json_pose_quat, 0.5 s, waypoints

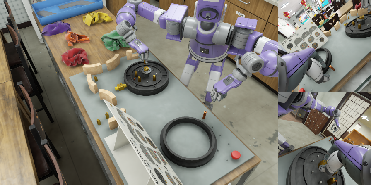R 327 -281 115, 7 19 -98, 30 93 20, 6, tips 17 29 124, 17 56 127, 6 45 63, -10 43 56. L 483 168 146, 0 0 -100, -70 71 0, 15, tips 15 -26 125, 16 -68 125, 7 -43 74, -10 -40 66. Base. Camera 1280 175 967, -61 -32 -73, -43 90 -4
{"right": {"position": [0.327, -0.281, 0.115], "rotation": [0.017, 0.157, 0.982, 0.101], "gripper": 0.006, "thumb": [0.017, 0.029, 0.124], "index": [0.017, 0.056, 0.127], "middle": [0.006, 0.045, 0.063], "ring": [-0.010, 0.043, 0.056]}, "left": {"position": [0.483, 0.168, 0.146], "rotation": [0.001, -0.381, 0.925, 0.001], "gripper": 0.015, "thumb": [0.015, -0.026, 0.125], "index": [0.016, -0.068, 0.125], "middle": [0.007, -0.043, 0.074], "ring": [-0.010, -0.040, 0.066]}, "base": [0.000, 0.000, 0.000]}

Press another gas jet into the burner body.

{"right": {"position": [0.316, -0.280, 0.086], "rotation": [0.012, 0.131, 0.986, 0.105], "gripper": 0.000, "thumb": [0.017, 0.038, 0.122], "index": [0.017, 0.047, 0.124]}, "left": {"position": [0.482, 0.168, 0.146], "rotation": [0.000, -0.380, 0.925, 0.001], "thumb": [0.015, -0.025, 0.124], "index": [0.015, -0.068, 0.125], "middle": [0.006, -0.044, 0.074]}, "base": [0.000, 0.000, -0.001]}
